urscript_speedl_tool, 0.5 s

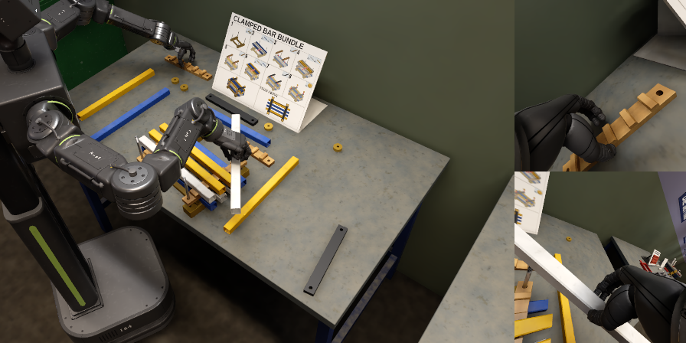R -83 965 904, 1 100 0, 100 -1 3, 20, tips 12 23 104, 19 55 105, 5 55 105, -9 36 47, -18 35 43. L -318 1153 1620, 0 100 0, -61 0 -79, 38, tips 12 -14 105, 20 -65 105, 5 -64 106, -8 -34 55, -18 -32 50. Base. Camera 1190, -2 75 66, 100 2 0

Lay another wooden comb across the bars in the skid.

speedl(in_tool([0.239, -0.117, 0.023, -0.24, 0.12, -0.92]), a=5) # right
rq_move(238) # right
set_thumb([0.000, 0.000, 0.000]) # right
set_index([0.000, 0.000, 0.000]) # right
set_middle([0.000, 0.000, 0.000]) # right
set_ring([0.000, 0.000, 0.000]) # right
set_little([0.000, 0.000, 0.000]) # right
speedl(in_tool([0.000, 0.000, 0.028, 0.00, 0.00, 0.00]), a=5) # left
rq_move(218) # left
set_thumb([0.000, -0.020, 0.001]) # left
set_index([0.000, 0.019, 0.000]) # left
set_middle([0.000, 0.016, 0.000]) # left
set_ring([0.000, 0.000, 0.000]) # left
set_little([0.000, 0.000, 0.000]) # left
set_base([0.000, 0.000, 0.000])
